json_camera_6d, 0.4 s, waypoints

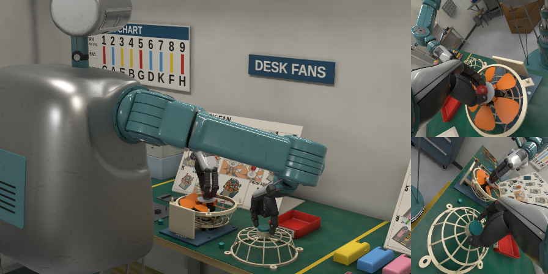R 155 236 1607, -1 97 23, -55 -20 81, 31, tips 15 15 124, 15 78 126, 6 44 73. L 1 162 1760, -2 97 24, -45 -22 87, 18, tips 11 -30 124, 24 -61 124, 7 -65 125. Base. Camera 1478, 1 -97 -23
{"right": {"position": [0.155, 0.236, 1.607], "rotation": [-0.834, 0.120, -0.538, -0.551, -0.196, 0.811], "gripper": 0.031, "thumb": [0.015, 0.015, 0.124], "index": [0.015, 0.078, 0.126], "middle": [0.006, 0.044, 0.073]}, "left": {"position": [0.001, 0.162, 1.760], "rotation": [-0.894, 0.094, -0.438, -0.448, -0.222, 0.866], "gripper": 0.018, "thumb": [0.011, -0.030, 0.124], "index": [0.024, -0.061, 0.124], "middle": [0.007, -0.065, 0.125]}, "base": [0.000, 0.000, 0.000]}

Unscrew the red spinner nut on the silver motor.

{"right": {"position": [0.160, 0.208, 1.598], "rotation": [-0.867, 0.108, -0.486, -0.497, -0.203, 0.843], "gripper": 0.031, "thumb": [0.014, 0.014, 0.124], "index": [0.016, 0.079, 0.126], "middle": [0.006, 0.044, 0.074]}, "left": {"position": [0.002, 0.161, 1.761], "rotation": [-0.390, 0.209, -0.897, -0.921, -0.109, 0.375], "gripper": 0.003, "thumb": [0.019, -0.057, 0.114], "index": [0.022, -0.052, 0.121], "middle": [0.006, -0.050, 0.119]}, "base": [0.000, 0.000, 0.000]}
